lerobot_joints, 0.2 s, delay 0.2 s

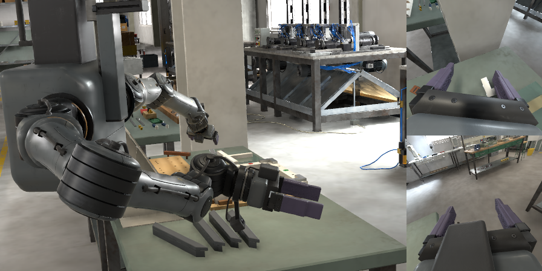R joints 90 60 -119 137 37 -73 68, 536 -202 215, 97 0 -26, 0 -100 0, 94. L joints 37 89 -93 32 -18 -7 -40, 134 1077 72, -2 85 -52, 98 -10 -19, 90. Torso joints 407. Base. Camera 508 -1308 575, -15 97 -20, 99 14 -6
{"right_j1.pos": 90.3, "right_j2.pos": 59.7, "right_j3.pos": -119.3, "right_j4.pos": 136.5, "right_j5.pos": 37.3, "right_j6.pos": -73.0, "right_j7.pos": 68.5, "right_grip.pos": 100, "left_j1.pos": 36.6, "left_j2.pos": 88.8, "left_j3.pos": -93.0, "left_j4.pos": 32.5, "left_j5.pos": -17.8, "left_j6.pos": -6.9, "left_j7.pos": -40.0, "left_grip.pos": 96, "t1.pos": 406.7, "forward.pos": 0.0, "left.pos": 0.0, "turn_left.pos": 0.0}

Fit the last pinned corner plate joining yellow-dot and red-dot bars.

{"right_j1.pos": 90.2, "right_j2.pos": 59.8, "right_j3.pos": -119.1, "right_j4.pos": 136.5, "right_j5.pos": 37.1, "right_j6.pos": -72.9, "right_j7.pos": 68.5, "right_grip.pos": 100, "left_j1.pos": 34.4, "left_j2.pos": 85.2, "left_j3.pos": -94.1, "left_j4.pos": 27.9, "left_j5.pos": -16.4, "left_j6.pos": -5.1, "left_j7.pos": -37.3, "left_grip.pos": 96, "t1.pos": 406.6, "forward.pos": 0.1, "left.pos": 0.1, "turn_left.pos": 0.0}
